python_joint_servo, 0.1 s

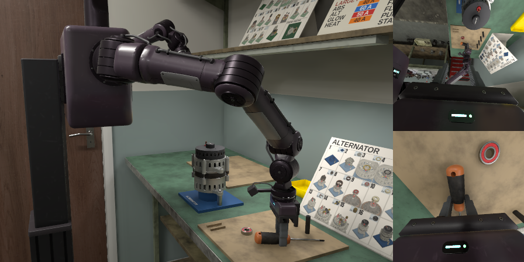R joints 80 47 -119 76 -53 2 -36, 496 -339 24, 0 0 -100, 39 92 0, 29. L joints 117 67 -90 123 -61 41 77, 401 99 462, 0 -67 -75, 100 0 0, 50. Torso joints 884. Base. Camera -87 -1055 494, 40 90 -17, 91 -40 0
right.servo_j([1.404, 0.821, -2.081, 1.325, -0.929, 0.031, -0.630])
right.gripper.move(0.029)
left.servo_j([2.048, 1.166, -1.570, 2.146, -1.070, 0.712, 1.347])
left.gripper.move(0.050)
torso.move(0.884)
base.move(0.000, 0.000, 0.000)

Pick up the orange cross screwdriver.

right.servo_j([1.410, 0.825, -2.079, 1.332, -0.935, 0.030, -0.628])
right.gripper.move(0.000)
left.servo_j([2.047, 1.167, -1.570, 2.148, -1.069, 0.711, 1.349])
